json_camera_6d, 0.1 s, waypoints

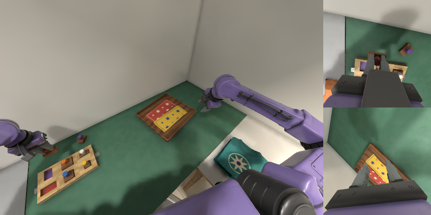R 234 -10 614, -8 35 93, 9 93 -34, 49. L -559 203 524, -11 58 81, 79 -44 43, 19. Base. Camera 617, 0 -70 -72
{"right": {"position": [0.234, -0.010, 0.614], "rotation": [0.992, -0.054, 0.110, 0.089, 0.935, -0.343], "gripper": 0.049}, "left": {"position": [-0.559, 0.203, 0.524], "rotation": [-0.602, -0.685, 0.410, 0.791, -0.440, 0.426], "gripper": 0.019}, "base": [0.000, 0.000, 0.000]}

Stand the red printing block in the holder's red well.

{"right": {"position": [0.234, -0.009, 0.613], "rotation": [0.992, -0.056, 0.110, 0.091, 0.935, -0.342], "gripper": 0.049}, "left": {"position": [-0.531, 0.254, 0.470], "rotation": [-0.605, -0.674, 0.424, 0.790, -0.442, 0.425], "gripper": 0.000}, "base": [0.000, 0.000, 0.000]}
